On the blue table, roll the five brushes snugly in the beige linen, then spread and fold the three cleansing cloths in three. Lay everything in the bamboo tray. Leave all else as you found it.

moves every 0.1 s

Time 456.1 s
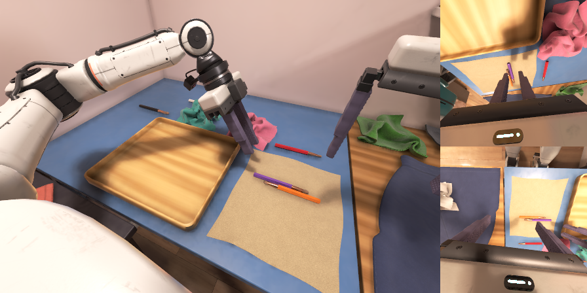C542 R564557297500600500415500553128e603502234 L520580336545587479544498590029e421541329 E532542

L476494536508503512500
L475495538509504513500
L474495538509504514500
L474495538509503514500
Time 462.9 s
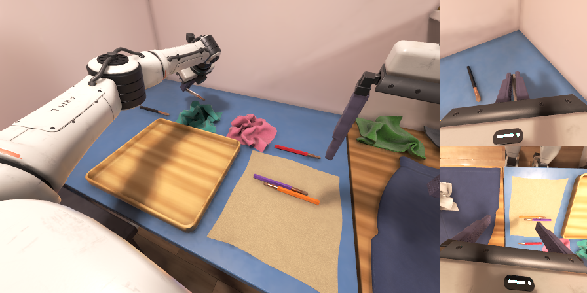C542 R564558297500600500415500553128e604502234 L462584436456569557574491567012e453536333 E532542

L499479490500498500500
L501478485500497500500
L503482480499496501500
L504484477499495501500
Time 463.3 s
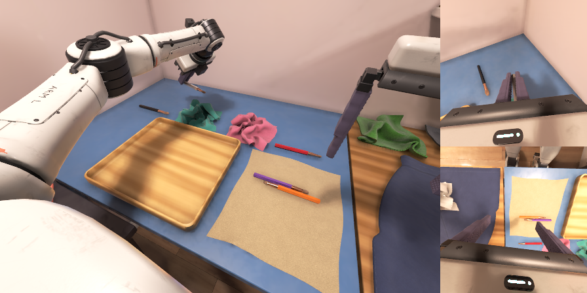C542 R564557297500600500415500553128e603502234 L463574428453569555570492571012e448530333 E532542

L504484477499495501500
L503485479499495500500
L503489483499496500500
L502493488499497501500
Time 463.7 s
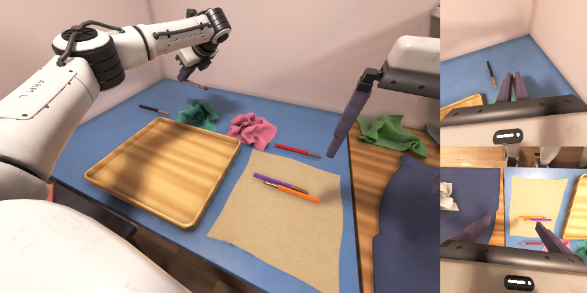C542 R564557297500600500415500553128e603502234 L464569420449569551566493575012e446527332 E532542

hold
L501499499500499500500
hold
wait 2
R499501500
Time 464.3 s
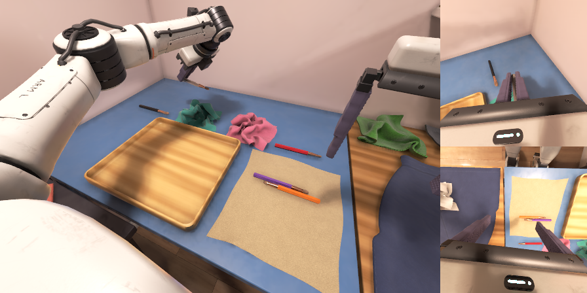C542 R564557297500600500415500553128e603502234 L465568419448569550565493576012e446526332 E532542

R497502499500502502500
R494504498499504504500
R490505497498506505500e501501499
R486507496498508507500e501500498
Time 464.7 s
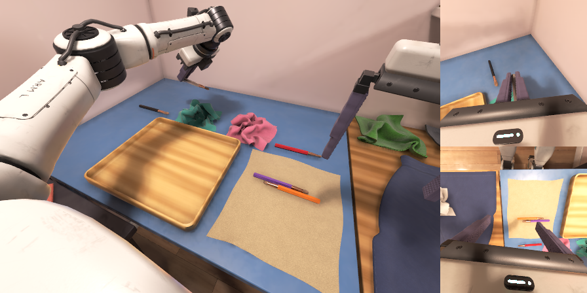C542 R561559296495600498418497558128e604503234 L465568419448569550565493576012e446526332 E532542

R483508496497511509500e503502498
R480509494496513511500e505504498
R476508493494516513500e505504497
R473507493492519515500e505505497
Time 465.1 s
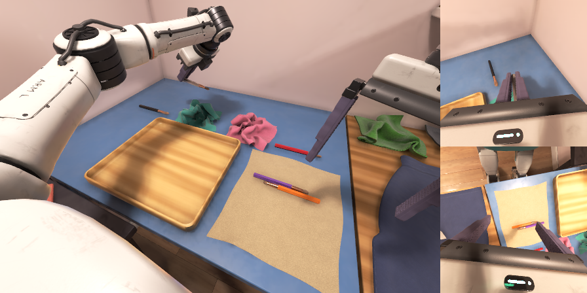C542 R552562294478597495433489573128e605504233 L465568419448569551565493576012e446526332 E532542

R470506493491521517500e506506496
R466504493488523518500e507506495
R464500493485526520500e507506495
R462495495483529521500e508507494
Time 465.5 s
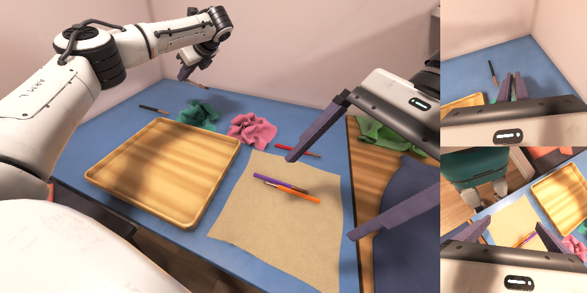C542 R537564290450586491467491594128e608506231 L465568419448569550565493576011e446526332 E532542

R462489498480530522500e507507495
R463484502478529523500e506504494
R466479507478528524500e506504494
R470475512478528524500e505503494
